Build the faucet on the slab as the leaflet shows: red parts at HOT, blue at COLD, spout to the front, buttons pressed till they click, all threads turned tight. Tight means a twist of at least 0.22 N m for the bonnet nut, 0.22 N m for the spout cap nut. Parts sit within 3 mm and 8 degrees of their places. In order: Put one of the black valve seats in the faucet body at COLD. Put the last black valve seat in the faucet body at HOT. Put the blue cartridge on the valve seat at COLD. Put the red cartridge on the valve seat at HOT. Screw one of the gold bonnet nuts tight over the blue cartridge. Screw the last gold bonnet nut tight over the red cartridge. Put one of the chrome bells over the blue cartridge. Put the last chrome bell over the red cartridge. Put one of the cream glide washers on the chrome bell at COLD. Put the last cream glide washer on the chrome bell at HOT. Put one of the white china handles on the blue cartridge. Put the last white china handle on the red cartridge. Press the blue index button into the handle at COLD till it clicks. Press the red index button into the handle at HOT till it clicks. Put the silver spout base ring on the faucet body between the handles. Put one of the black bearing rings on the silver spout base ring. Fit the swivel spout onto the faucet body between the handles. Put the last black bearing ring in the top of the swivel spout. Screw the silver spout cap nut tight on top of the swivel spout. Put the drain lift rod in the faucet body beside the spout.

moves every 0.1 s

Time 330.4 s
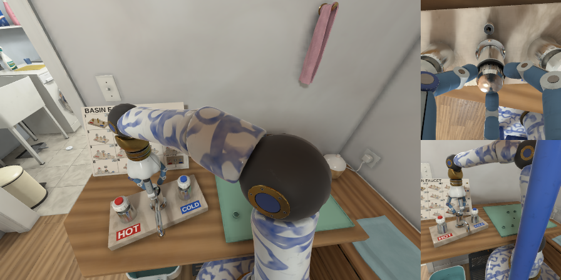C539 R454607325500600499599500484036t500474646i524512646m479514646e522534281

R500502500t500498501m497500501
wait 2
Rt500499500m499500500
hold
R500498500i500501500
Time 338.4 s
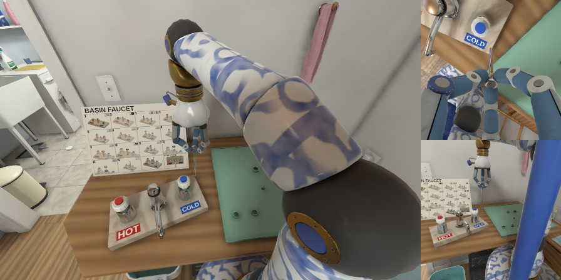C539 R485571335499600498594502534011t500488646i512506646m488507646e531531270

R440489505501496501500
R439495506501496501500
R440504506500496501500
R447517505500496501500
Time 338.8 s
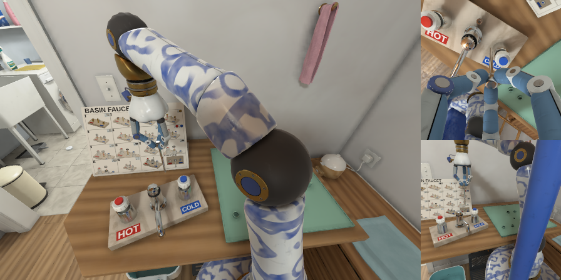C539 R460570337499600498592501540011t500488646i512506646m488507646e520535286

R456530504501496501500
R470537503501497501500
R484538502500498501500
R494530501
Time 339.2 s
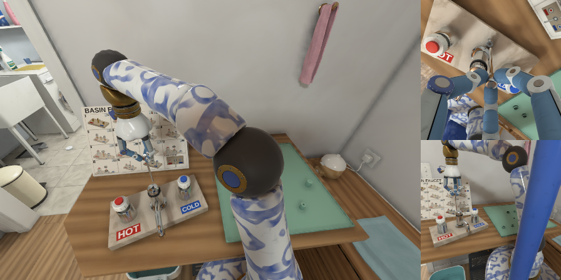C539 R449584337499600499590501543011t500488646i512506646m488507646e514538290

R498520501
R499510501
R500503500
hold
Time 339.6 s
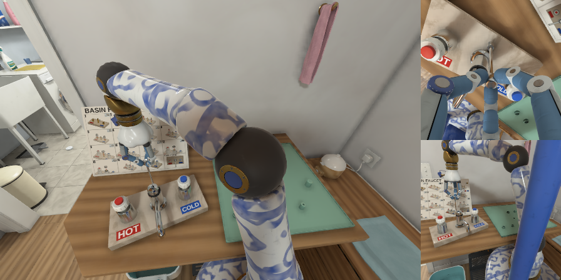C539 R449589337499600499590502543011t500488646i512506646m488507646e515538290

hold
R500503500
R500506499500499499500
R500505499
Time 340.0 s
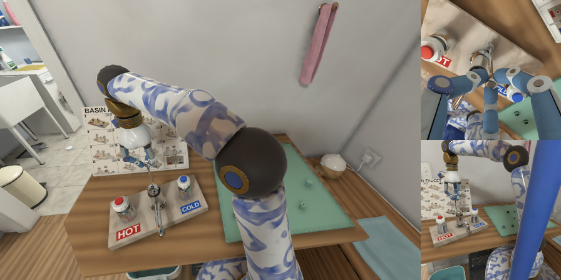C539 R449591337499600499590501544011t500488646i512506646m488507646e515538290

R499502499500500499500
hold
hold
R501502500
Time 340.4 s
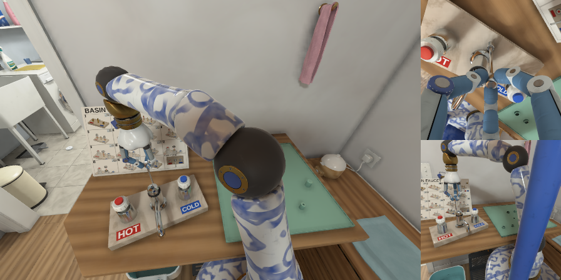C539 R449591337500600499590500544011t500488646i512506646m488507646e514538290

R501505499i490495495m510492494
R500506499
R500505500
hold
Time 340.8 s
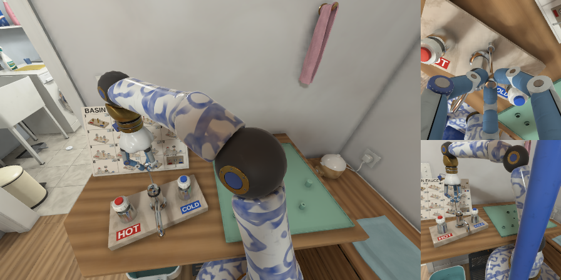C539 R449593337500600499590500544011t500487646i512507646m488506646e515538290

hold
hold
R500503500
R500507500
R500510500
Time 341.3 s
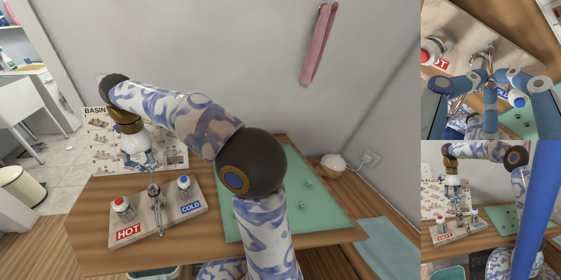C539 R449595337500600499590500544011t500487646i512507646m488506646e515537290

R500510500
R500509500
R501507500
R501504500
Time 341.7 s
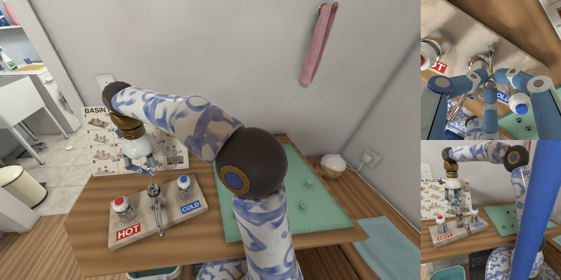C539 R449599337500600499590500544011t500487646i512507646m488506646e515537290

R500501500
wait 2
Rt500506497i493496496m508495495
Rt500502499i498499499m503498499
Rt500499500i501500500m499500500
Rt500499500i501501500m499501500
Rt500498500i501501500m498501500
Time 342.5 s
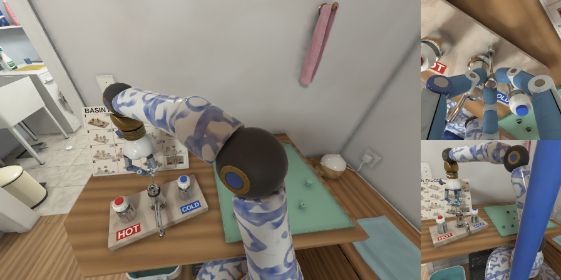C539 R449600337500600499590500544013t500486647i513507646m487507647e515537290

Rt500498500i502501500
Rt500495500i504502500m496502500
Rt500495500
Ri503502500m497502500
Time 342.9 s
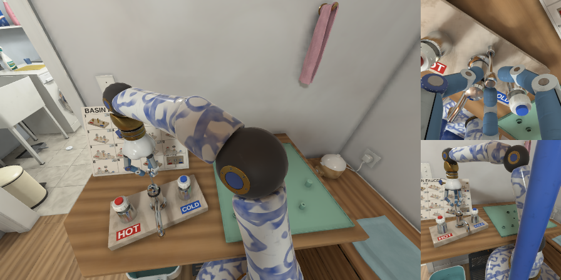C539 R449600337500600499590500544022t500481647i516509646m483509647e515537290

hold
hold
hold
hold
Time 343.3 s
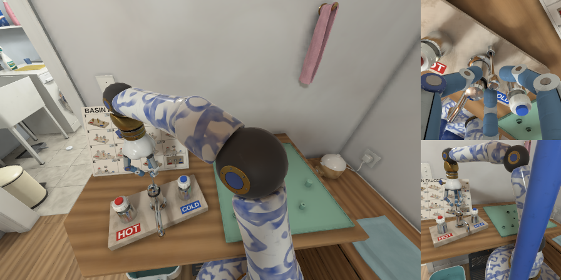C539 R449600337500600499590500544025t500480647i517510646m482510647e515537290

R500491500t500497500i502502500m498502500
R500480500t500492500i507504500m493504500
R500468500t500487500i512507500m489507500
R500461500t500488500i511506500m489506500
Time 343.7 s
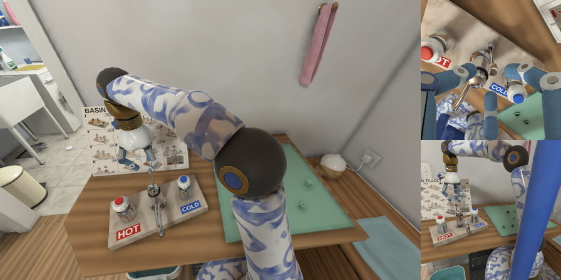C539 R449589337500600499590501544043t500470647i525515646m475515647e514538290

R501459500
R501462500
R500470500
R499480500
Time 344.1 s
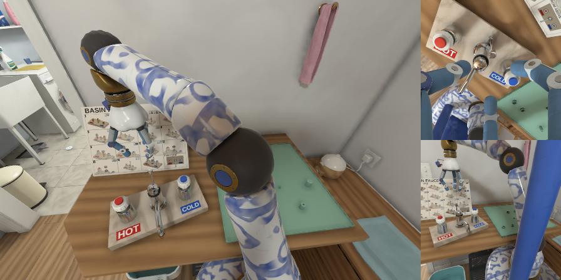C539 R449576337500600499590501544054t500465647i530517646m469517647e511539292

R500491501
hold
R500500500
hold
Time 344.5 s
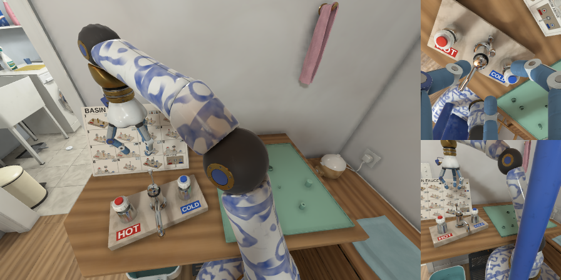C539 R449573337500600499590500544055t500465647i530518646m469517647e510540293

hold
hold
hold
hold
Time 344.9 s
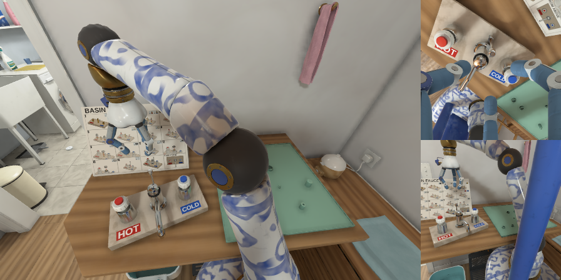C539 R449573337500600499590500544055t500465647i530518646m469517647e510540293

done
